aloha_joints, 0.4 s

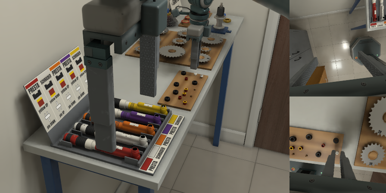R joints 108 63 -122 123 -92 73 -122, 483 -353 901, 0 0 -100, 1 -100 0, 15. L joints 15 121 8 111 128 -99 23, 360 499 1253, 0 0 -100, 0 -100 0, 128. Torso joints 695. Base. Camera 179 886 1542, 32 -79 -53, -92 -38 1
[0.256, 2.119, 0.148, 1.944, 2.231, -1.734, 0.398, 1.00, 1.891, 1.100, -2.127, 2.154, -1.602, 1.266, -2.129, 0.12, 0.695, 0.000, 0.000, 0.000]

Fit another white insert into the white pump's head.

[0.256, 2.119, 0.148, 1.944, 2.231, -1.734, 0.398, 1.00, 1.879, 1.093, -2.129, 2.151, -1.611, 1.257, -2.123, 0.06, 0.694, 0.000, 0.000, 0.000]
